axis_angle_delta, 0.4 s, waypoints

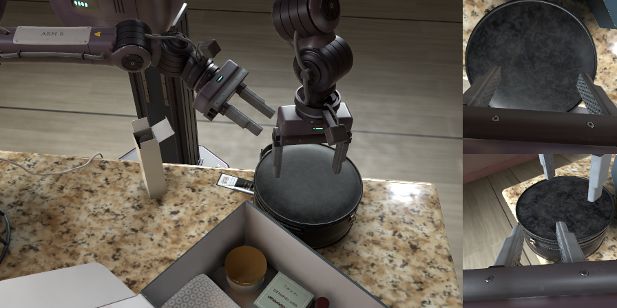R 302 385 136, 25 89 -39, 96 -29 -5, 40. L 389 483 127, 11 1 -99, 33 -94 2, 95. Camera 933 491 759, -64 -17 -75, -24 97 -1

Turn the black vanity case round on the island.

right position: 0.0 0.0 0.0; rotation: 0.28 -0.62 -0.74 0.1
left position: 0.0 -0.5 -0.2; rotation: 0.18 0.19 -0.97 3.9; gripper: 11.0
